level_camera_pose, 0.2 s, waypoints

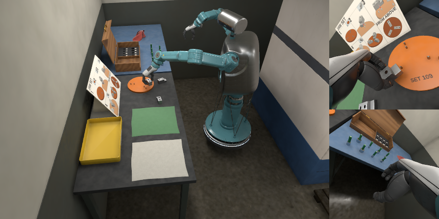R 211 920 1970, 0 100 0, -95 0 30, 52, tips 15 13 124, 21 80 125, 4 80 125. L -135 1009 1421, 1 100 0, 89 -1 45, 23, tips 15 -23 124, 21 -60 125, 4 -61 125. Base. Camera 1089, -1 67 74, 100 1 0
R553730743500600500405500530052t500500500i500500500m500500500 L466752605501600500589499545023t500500500i500500500m500500500 B500500500

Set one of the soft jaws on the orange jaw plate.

Rt499500500 L458755608500600500582500557008t501483496i499512496m500505498
